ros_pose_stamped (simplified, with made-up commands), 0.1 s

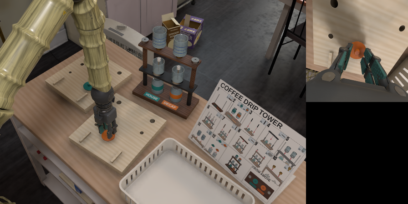R 534 -372 944, 0 0 -100, -24 -97 0, 35. Base. Camera -210 -840 2089, 63 22 -75, 35 -94 2
pose: {position: {x: 0.5337, y: -0.3719, z: 0.9440}, orientation: {x: 0.993, y: -0.122, z: 0.000, w: 0.000}}
gripper: {position: 0.0346}
base: {forward: 0.0000, left: 0.0000, turn_left: 0.000}

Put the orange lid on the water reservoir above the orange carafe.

pose: {position: {x: 0.5345, y: -0.3715, z: 0.9288}, orientation: {x: 0.993, y: -0.122, z: 0.000, w: 0.000}}
